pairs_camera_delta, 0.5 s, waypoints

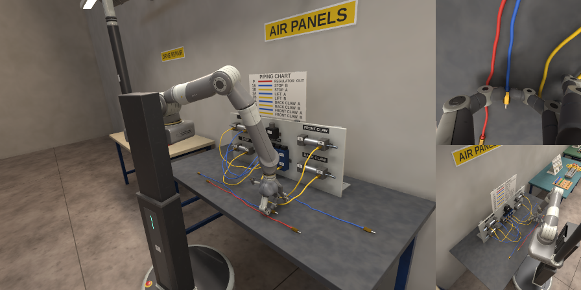R 260 323 1155, 11 94 32, 67 -30 67, 5, tips 0 -17 159, 30 109 169, 0 11 161, -30 109 169. Base. Camera 701, -10 -95 -31

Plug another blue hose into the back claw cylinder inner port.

position x=-2 y=-3 z=-3 rotation rx=-0.3 ry=-0.2 rz=+0.4 grip=-5 thumb thumb_x=+0 thumb_y=+18 thumb_z=-12 index index_x=+0 index_y=-9 index_z=+5 middle middle_x=+0 middle_y=-28 middle_z=-21 ring ring_x=+0 ring_y=-9 ring_z=+5 | base forward=+0 left=+0 turn_left=+0.0
